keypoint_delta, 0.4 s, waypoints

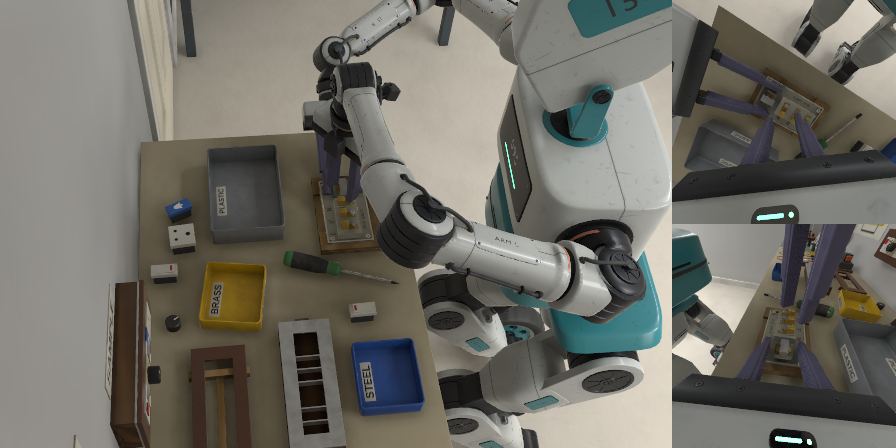R 80 1214 987, 11 51 -85, -99 0 -13, 50. L 76 1157 943, -1 100 0, 72 1 -70, 38. Base. Camera 1243, 4 80 59, 100 -5 0

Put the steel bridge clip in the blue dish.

R501507500500503503500503503 L503510540469500481530502514 B500500500
